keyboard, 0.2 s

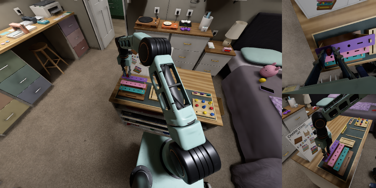R -119 588 600, 0 100 0, 97 0 -24, 28. Base. Camera 730, 0 83 56, 100 0 0

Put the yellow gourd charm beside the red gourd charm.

> r14
